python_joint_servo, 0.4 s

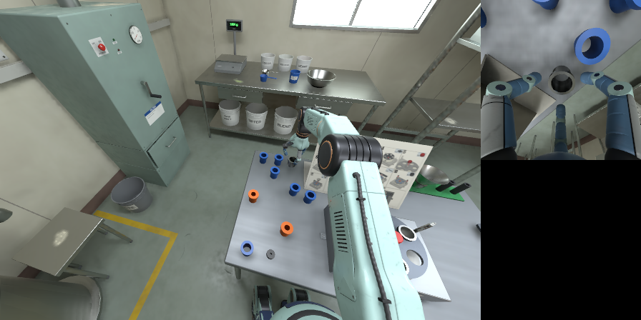R joints 2 56 49 0 67 -4, 655 -31 72, -1 0 -100, 100 2 -1, 70, tips 0 -43 147, 37 22 146, -37 21 146. Torso joints 260. Base. Camera 51 216 706, 66 5 -75, 7 -100 0
arm.servo_j([0.044, 0.983, 0.851, 0.002, 1.162, -0.065])
arm.gripper.move(0.070)
arm.move_thumb(0.000, -0.043, 0.147)
arm.move_index(0.037, 0.022, 0.146)
arm.move_middle(-0.037, 0.021, 0.146)
torso.move(0.260)
base.move(0.000, 0.000, 0.000)

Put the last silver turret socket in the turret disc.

arm.servo_j([0.045, 1.024, 0.835, 0.002, 1.136, -0.067])
arm.gripper.move(0.071)
arm.move_thumb(0.000, -0.044, 0.146)
arm.move_index(0.038, 0.022, 0.146)
arm.move_middle(-0.038, 0.022, 0.146)
